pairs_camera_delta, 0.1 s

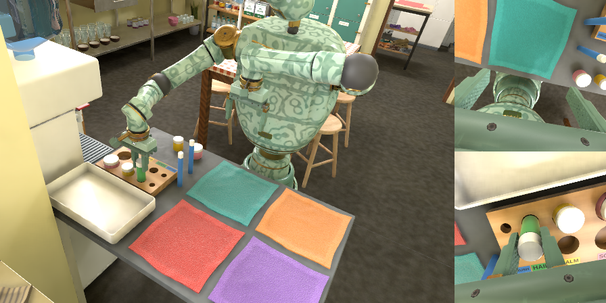R -294 49 1124, -10 81 58, -86 -37 36, 29. L 56 -98 1074, -11 81 58, -86 -36 35, 110. Base. Camera 816, 11 -81 -58

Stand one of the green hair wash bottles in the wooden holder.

R: position x=-1 y=+2 z=+1 grip=-5 | L: position x=+0 y=+0 z=+0 | base forward=+0 left=+0 turn_left=+0.0
